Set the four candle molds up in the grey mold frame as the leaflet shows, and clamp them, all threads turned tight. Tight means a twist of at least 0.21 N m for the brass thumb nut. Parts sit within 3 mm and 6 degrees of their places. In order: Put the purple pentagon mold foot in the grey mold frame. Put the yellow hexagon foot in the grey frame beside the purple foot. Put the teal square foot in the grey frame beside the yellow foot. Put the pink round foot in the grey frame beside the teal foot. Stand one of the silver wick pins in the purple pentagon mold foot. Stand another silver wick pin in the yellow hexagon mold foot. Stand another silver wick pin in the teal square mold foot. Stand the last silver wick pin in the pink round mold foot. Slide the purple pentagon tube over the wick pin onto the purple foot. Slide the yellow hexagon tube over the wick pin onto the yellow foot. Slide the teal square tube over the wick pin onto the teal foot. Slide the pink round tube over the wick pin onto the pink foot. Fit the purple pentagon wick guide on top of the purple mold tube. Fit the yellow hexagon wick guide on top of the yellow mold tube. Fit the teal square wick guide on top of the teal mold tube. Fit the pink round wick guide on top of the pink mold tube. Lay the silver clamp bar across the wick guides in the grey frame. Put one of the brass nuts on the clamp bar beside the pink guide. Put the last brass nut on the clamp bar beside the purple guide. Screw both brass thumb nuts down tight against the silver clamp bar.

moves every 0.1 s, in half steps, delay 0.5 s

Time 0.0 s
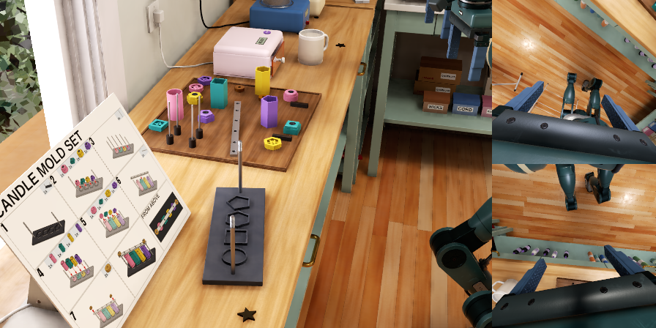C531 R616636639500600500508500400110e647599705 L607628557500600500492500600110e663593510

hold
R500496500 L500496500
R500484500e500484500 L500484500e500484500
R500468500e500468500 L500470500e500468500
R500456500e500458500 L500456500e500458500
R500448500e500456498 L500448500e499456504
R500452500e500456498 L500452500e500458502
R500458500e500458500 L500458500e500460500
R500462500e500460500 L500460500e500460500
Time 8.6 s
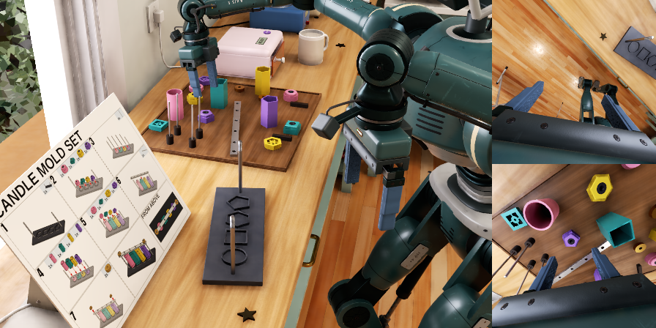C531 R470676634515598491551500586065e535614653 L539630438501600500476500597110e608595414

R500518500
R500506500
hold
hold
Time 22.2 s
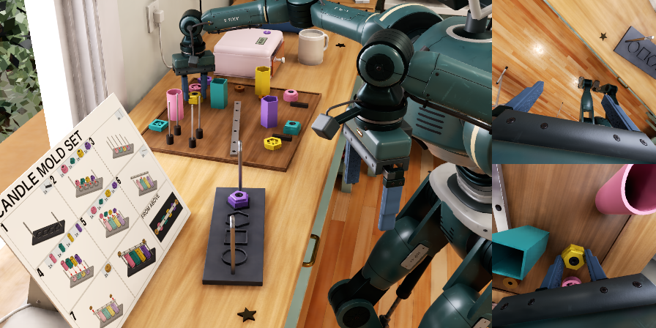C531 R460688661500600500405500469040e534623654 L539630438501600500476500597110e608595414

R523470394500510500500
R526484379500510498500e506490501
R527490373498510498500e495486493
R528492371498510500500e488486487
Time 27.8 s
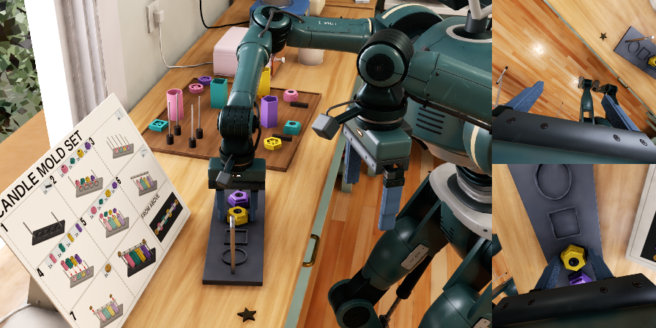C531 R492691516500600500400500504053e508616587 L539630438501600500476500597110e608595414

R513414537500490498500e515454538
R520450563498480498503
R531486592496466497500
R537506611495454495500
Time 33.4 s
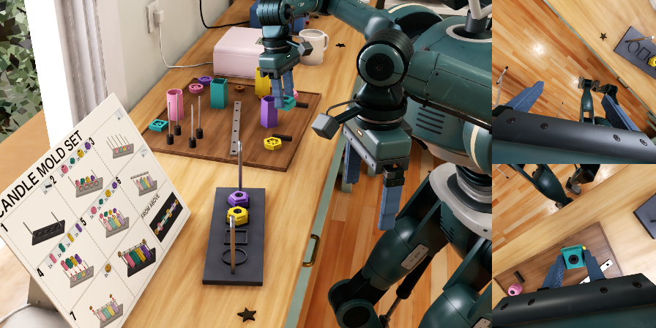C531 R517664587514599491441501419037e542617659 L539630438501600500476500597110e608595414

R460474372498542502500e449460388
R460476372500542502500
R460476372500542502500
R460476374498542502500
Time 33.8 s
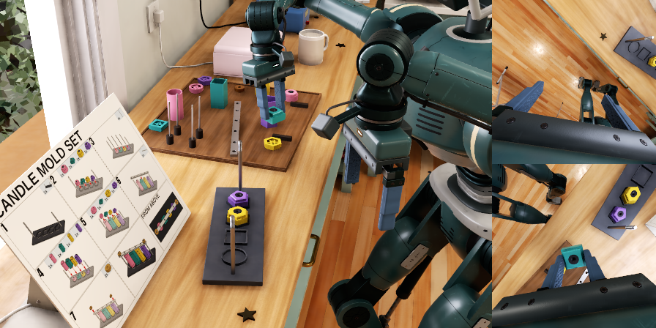C531 R509659560510599487419501442037e524608639 L539630438501600500476501597110e608595414

R460476376498546502500
R462482384498546502500
R469504402500536502500
R474532425500522502500e502510427
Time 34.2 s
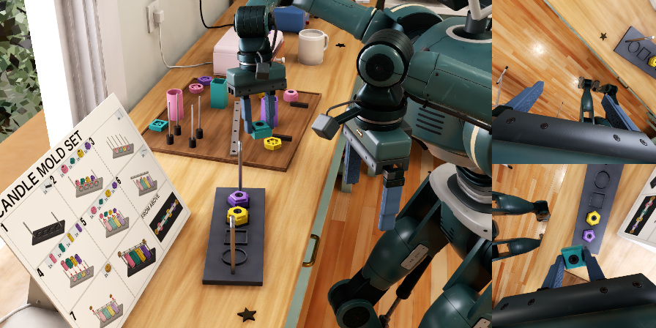C531 R500653529505599485404501473037e514600613 L539630438501600500476500597110e608595414

R480560455e496522456
R487580481
R495592495
R498594500
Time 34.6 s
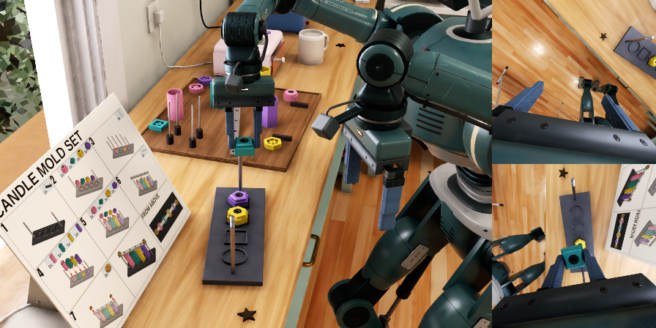C531 R494650507501599484400501500037e513598589 L539630438501600500476500597110e608595414

R498592502
R498590502
R498576500
R500556500
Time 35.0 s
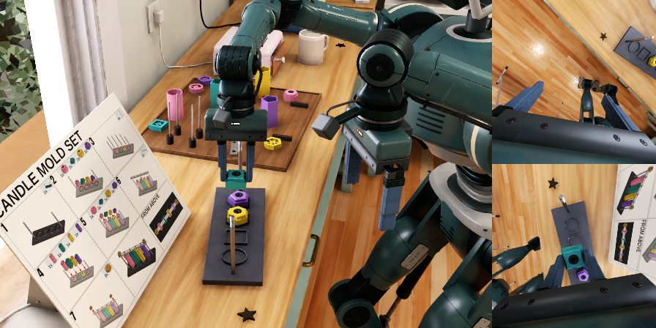C531 R492666501500599484400500504037e511604582 L539630438501600500476500597110e608595414

R500530500
hold
R500500500
hold
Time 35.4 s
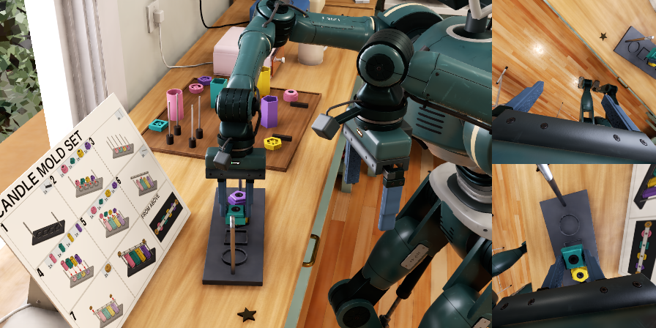C531 R491685501500599484400500504037e509614581 L539630438501600500476500597110e608595414

hold
R500502500500502500500
R500506502
R502510502
R500512500
R500512500
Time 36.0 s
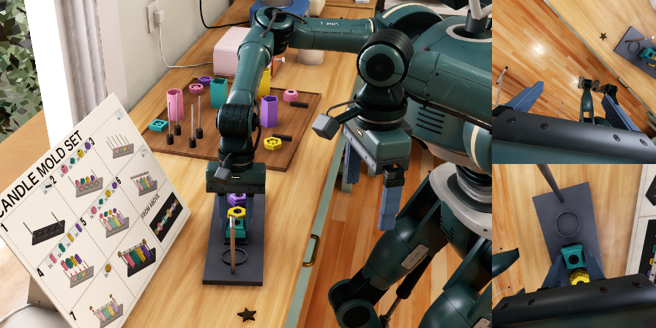C531 R491689501499599484400500504037e509616581 L539630438501600500476500597110e608595414

R500512500500500502500
R500510500
R500508500
hold
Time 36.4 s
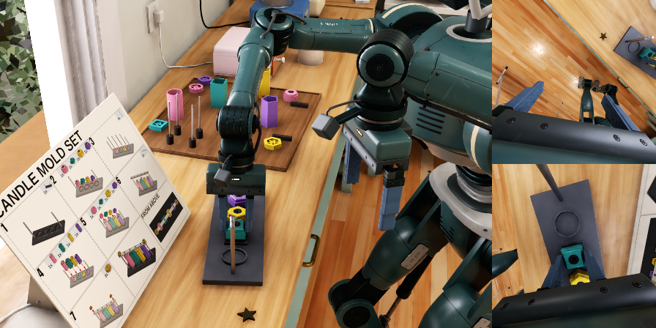C531 R491691501499599484400500505037e509617581 L539630438501600500476500597110e608595414

hold
hold
R500504500500500500513
hold
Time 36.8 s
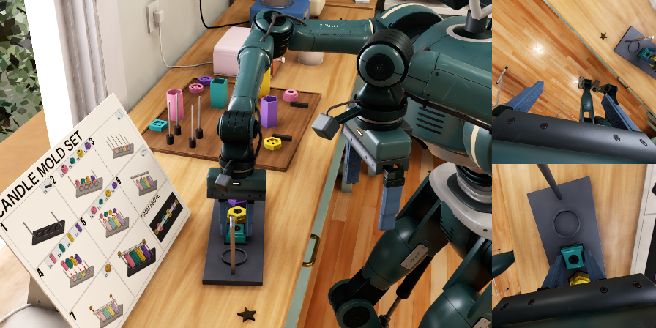C531 R491693501499599483400499505037e509618581 L539630438501600500476500597110e608595414

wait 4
R500502500
hold
hold
hold
R500472500
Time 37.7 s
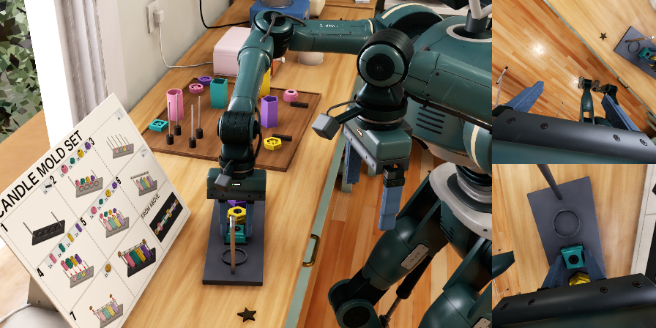C531 R491693501499599483400499505043e509618581 L539630438501600500476500597110e608595414

R500438500
R500404500e509446508
R502386500
R501378506
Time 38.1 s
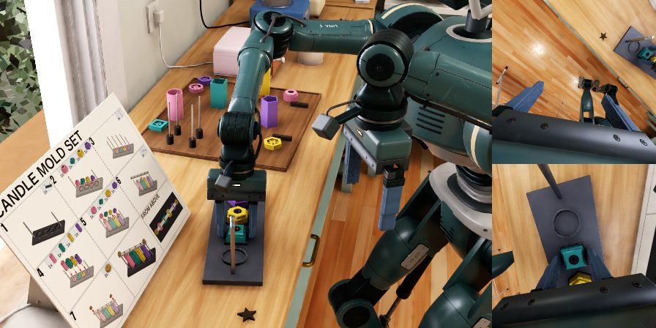C531 R492693501499599483400499505050e509618581 L539630438501600500476500597110e608595414

R503384517
R510414541
R517450569502498498503
R521482598504498499500
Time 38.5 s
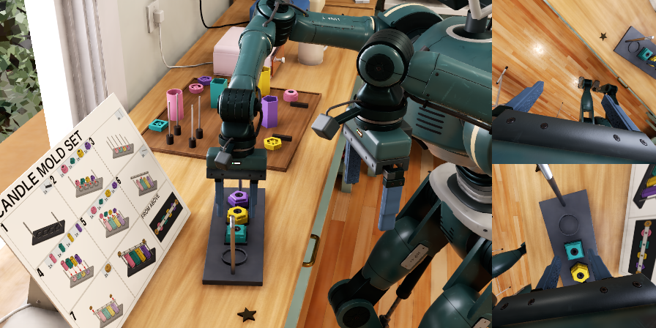C531 R492675501498599483400499505050e510608583 L539630438501600500476500597110e608595414

R526504617504496499500e511488610
R528514628504496499500
R529516630504498499500
R529516630506498499500
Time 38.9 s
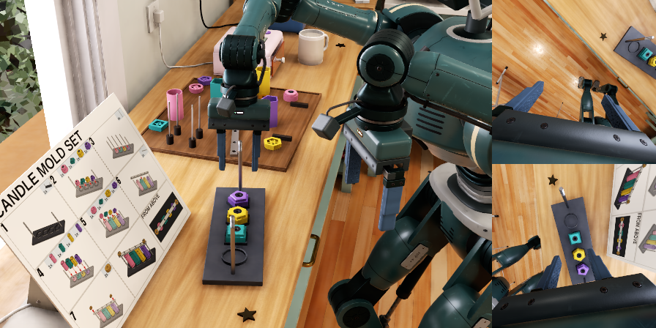C531 R494655513499599484400499504053e512599592 L539630438501600500476500597110e608595414

R529516630506496499503
R529516630e555524611
R529516630504498499500e566528609
R529514630506498499500
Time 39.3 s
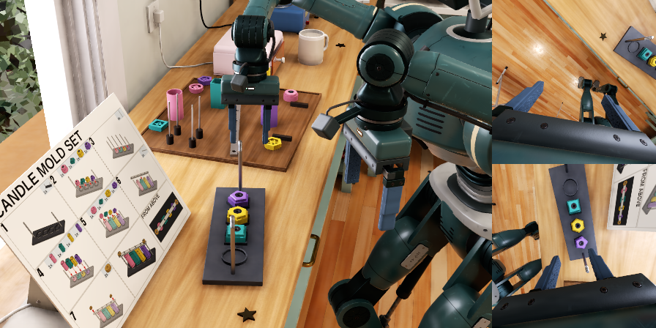C531 R499657537499599486400499502053e516598617 L539630438501600500476500597110e608595414

R529514630506496499503
R529516630
R529516630504498499500
R529516630506498499500
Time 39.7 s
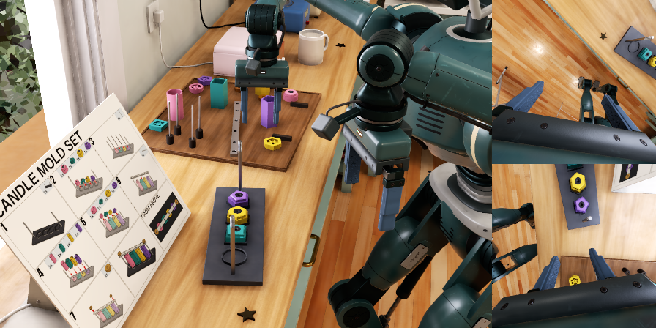C531 R505660564499599489400499500056e528603642 L539630438501600500476500597110e608595414

R529516628506496499500
R529514630507496497500
R531514631507498497504e604576523
R531516631506498499500e602566512
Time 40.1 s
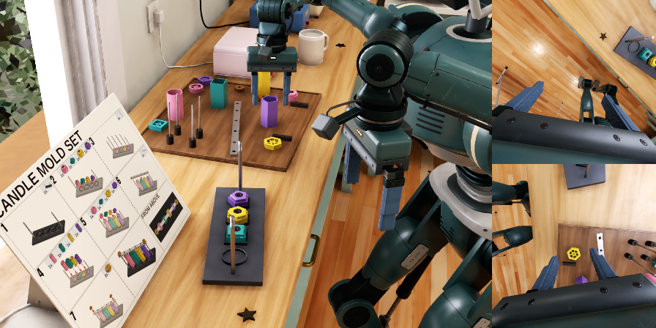C531 R512663592499600491400499498059e548617663 L539630438501600500476500597110e608595414

R529516628504496499503e601540506
R529516630506496499500e596506501
R528516628506498499500e590484498
R526518617506498499500e574466496
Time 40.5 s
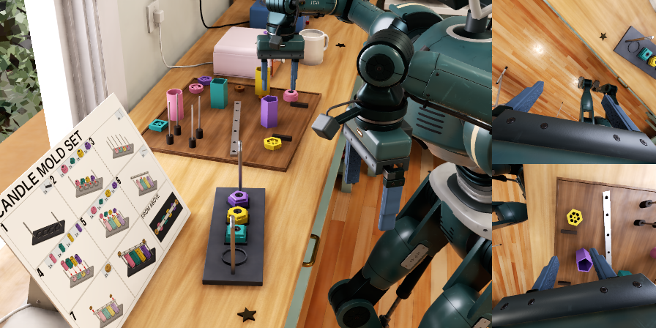C531 R518666620500600495400499496060e571633671 L539630438501600500476500597110e608595414

R522526602506498499500e558458495
R515546576e540476494
R510562553
R506566530
